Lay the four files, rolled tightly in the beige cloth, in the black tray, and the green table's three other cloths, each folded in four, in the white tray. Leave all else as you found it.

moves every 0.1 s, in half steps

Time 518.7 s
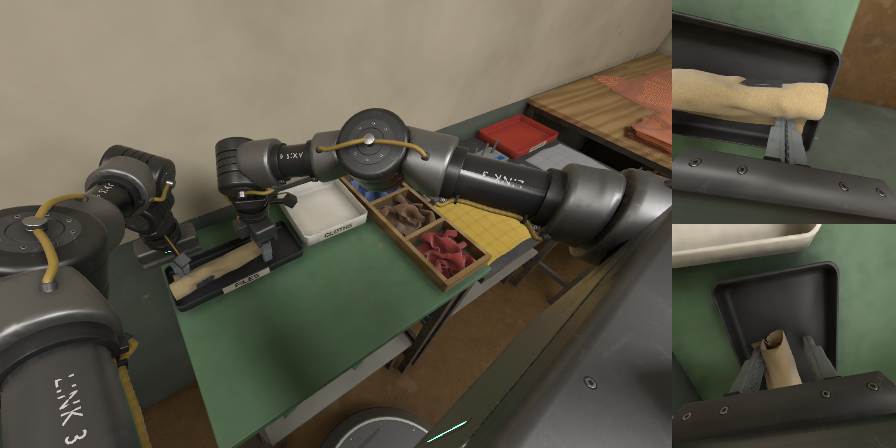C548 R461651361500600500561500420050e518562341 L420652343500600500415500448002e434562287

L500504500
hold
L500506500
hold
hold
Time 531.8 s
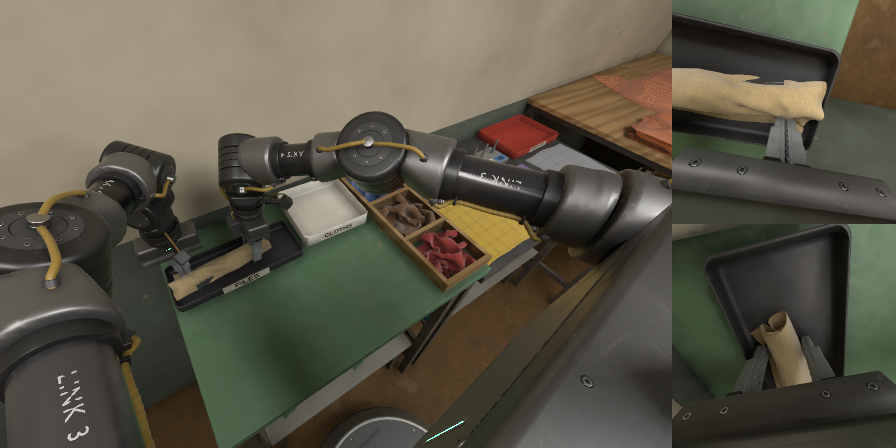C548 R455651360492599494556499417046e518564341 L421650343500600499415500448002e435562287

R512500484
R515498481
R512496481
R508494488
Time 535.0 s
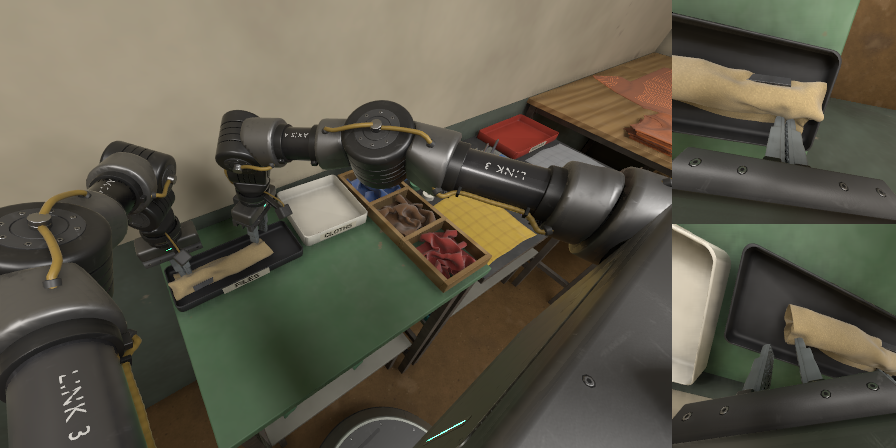C548 R459644368493600503463500407029e519562343 L421650343500600499415500448002e435562287

R497504501502522501500
R499502502502518501500
R500500500499514502500
R500500500499508502500
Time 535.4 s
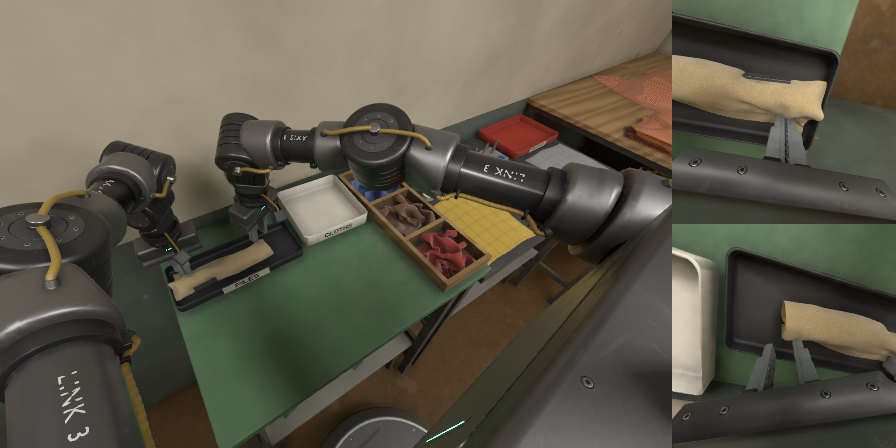C548 R458645368493600504451500413024e519562343 L421650343500600499415500448002e435562287

hold
R500500500
R500500500500500500497
hold
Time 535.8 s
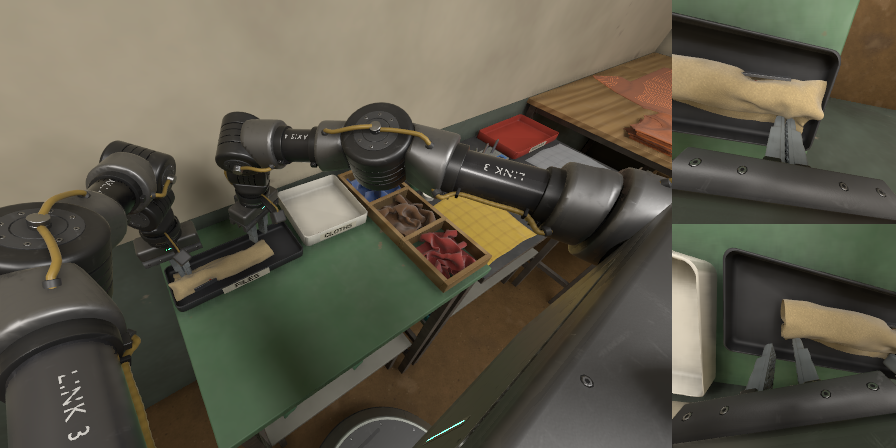C548 R458645368493600504449500414024e519562343 L421650343500600499415500448002e435562287

R500500500
hold
hold
R497500501500508500500e494504487
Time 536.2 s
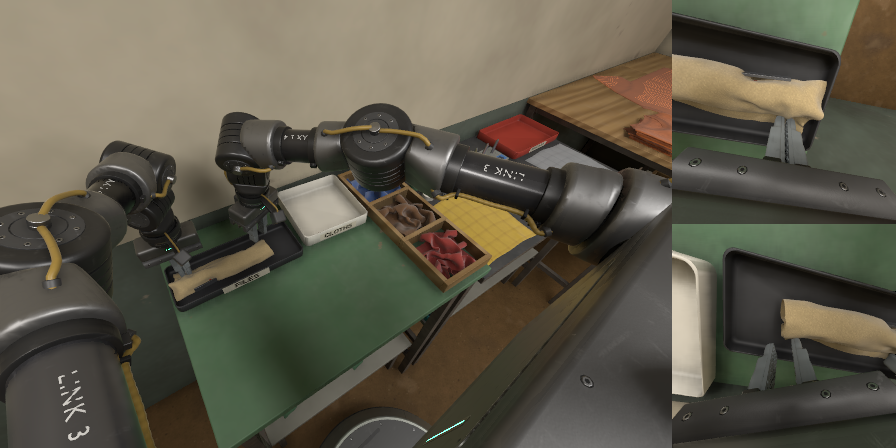C548 R458645369493600504449500414021e519562343 L421650343500600499415500448002e435562287

R493500500500516500500e483510470
R487498499500524500500e481514459
R482498498501528498500e486496474
R487502499499528497500e496482495
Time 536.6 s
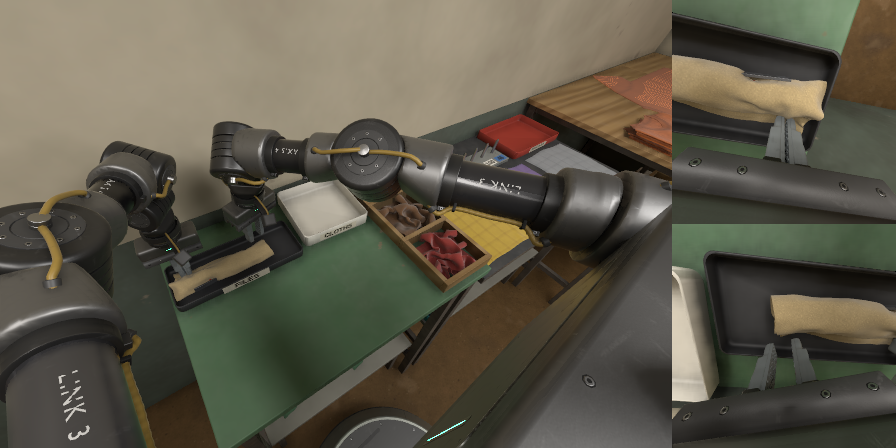C548 R455645368494600505436500423021e516564337 L421651343500600499415500448002e435562287

R496508500498526499500e503482507
R498516499499522502500e504490509
R499520497500518500500e502496504
R502520494e499502502
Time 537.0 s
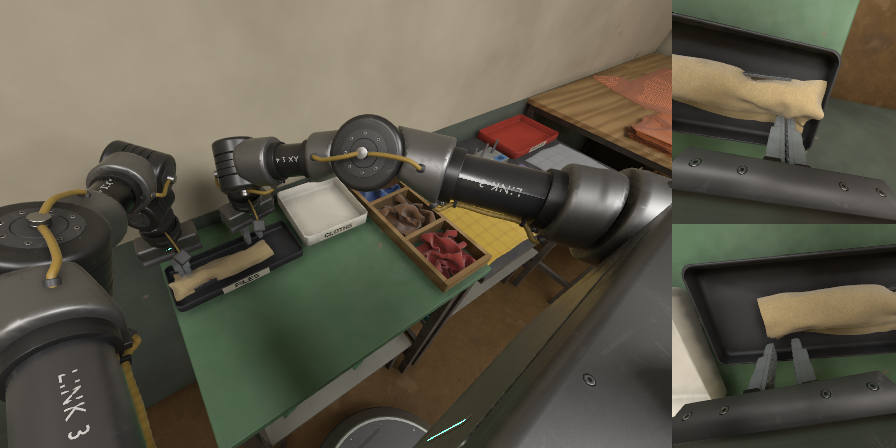C548 R455648368496600505425500434021e516561337 L421650343500600499415500448002e435562287

R502516494e502504501
R502510497e503504502
R505508496e501506503
Re499504502
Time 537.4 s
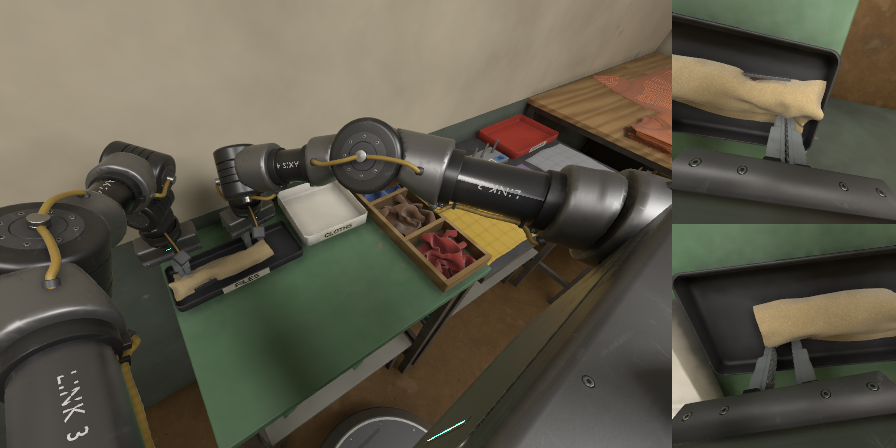C548 R455651367496600505424500435021e516562338 L421651343500600499415500448002e435562287

R501500498502500501497
R501500498500500500508
R500500500500500500500
hold
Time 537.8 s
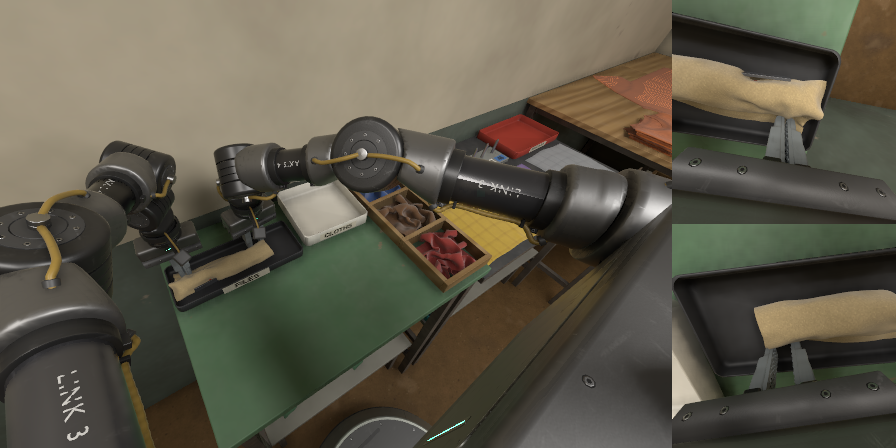C548 R455651367496600505424500435019e516562338 L421650343500600499415500448002e435562287

hold
hold
R503500499e502504501
R504500498500502500500e502506501
R503500499e502504501
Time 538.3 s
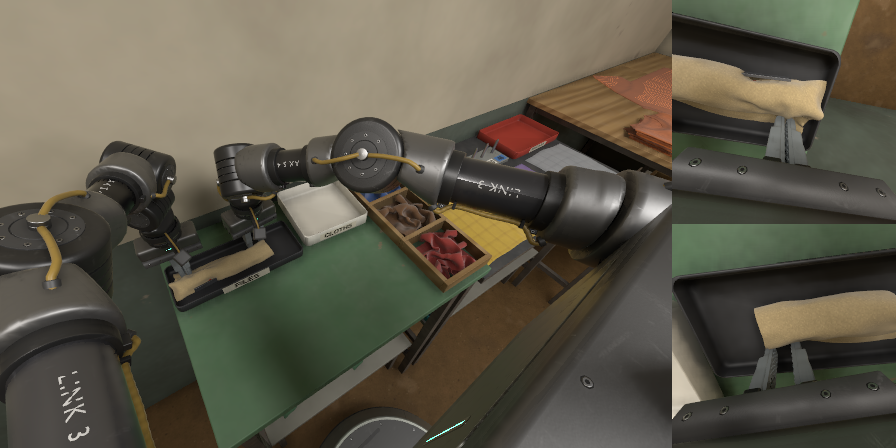C548 R456651367496600506424500435019e516563338 L421651343500600499415500448002e435562287

Re500500500
R502500501
hold
hold
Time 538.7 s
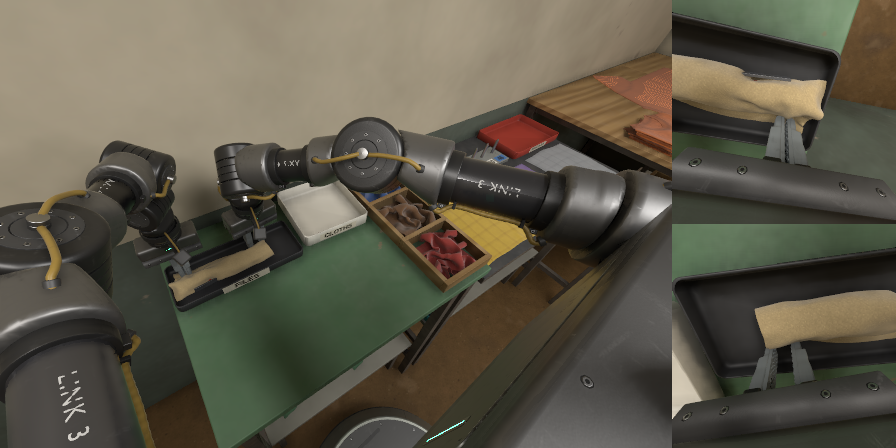C548 R456651367496600505423500436019e516563338 L421650343500600499415500448002e435562287

R500502500
R500504500
R500504500
R500504500
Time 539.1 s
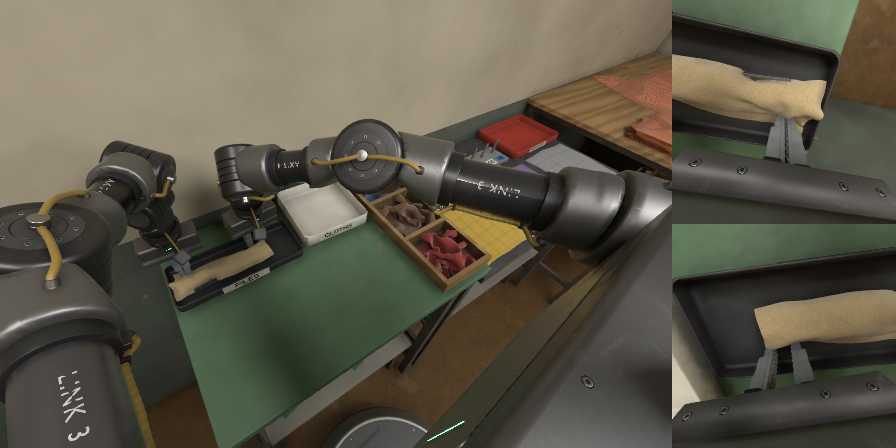C548 R456651367496600505423500436019e516564338 L421650343500600499415500448002e435562287

R500506500
hold
hold
R500506500500500500494
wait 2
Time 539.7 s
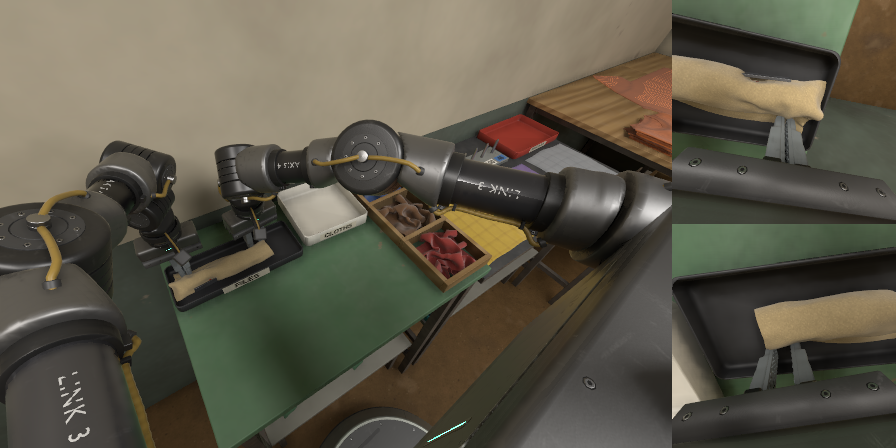C548 R456652367495600505423500436013e516564338 L421650343500600499415500448002e435562287

R500504500
R500504500500500500496
R500506500
R500506500500500500495
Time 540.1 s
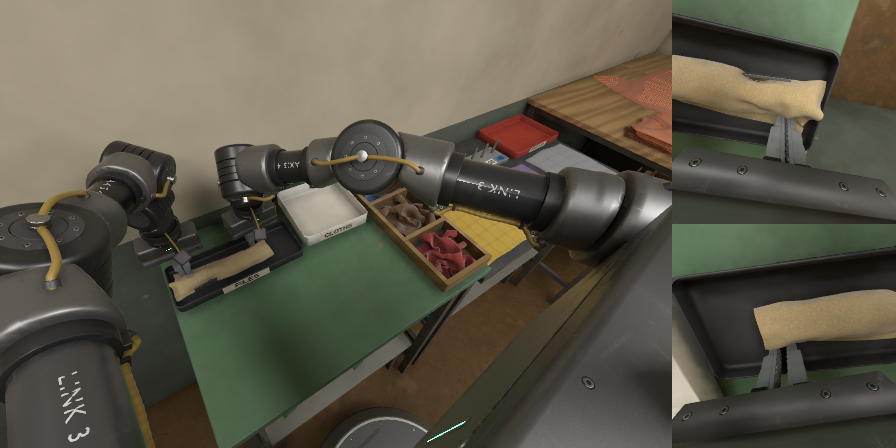C548 R456652367495600505423500436003e516564338 L421650343500600499415500448002e435562287

R501506498500500500495
hold
R502504501
R502506501
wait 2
